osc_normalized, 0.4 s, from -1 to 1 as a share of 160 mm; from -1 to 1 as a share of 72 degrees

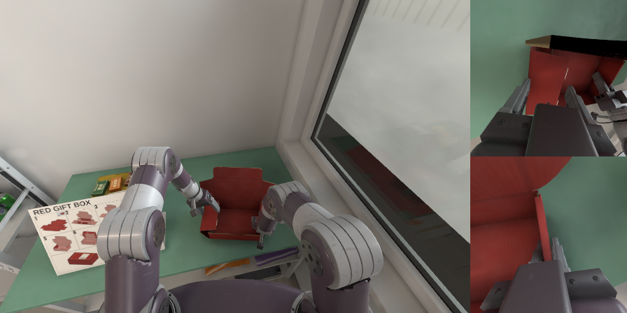R 454 -125 24, 51 -7 -86, -3 -100 7, 16. L 468 122 100, -1 -37 -93, -4 -93 37, 72. Base. Camera 19 2 876, 72 0 -69, 1 -100 0

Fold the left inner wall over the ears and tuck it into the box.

[0.006, -0.006, 0.026, 0.013, 0.025, -0.002, 0.71, 0.029, 0.005, 0.071, 0.052, -0.008, 0.003, -0.45, 0.000, 0.000, 0.000]
